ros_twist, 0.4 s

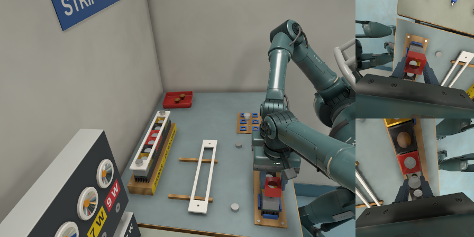R 318 -3 80, 0 0 -100, -100 7 0, 28. L 325 118 121, 1 -1 -100, 100 -7 1, 42. Base. Camera 440 645 715, 19 -81 -56, -98 -15 -12

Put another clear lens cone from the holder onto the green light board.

right_twist: {linear: {x: -0.001, y: 0.000, z: -0.038}, angular: {x: 0.00, y: 0.00, z: 0.00}}
right_gripper: {position: 0.023}
left_twist: {linear: {x: 0.000, y: 0.000, z: 0.000}, angular: {x: 0.00, y: 0.00, z: 0.00}}
left_gripper: {position: 0.032}
cmd_vel: {linear: {x: 0.000, y: 0.000}, angular: {z: 0.000}}
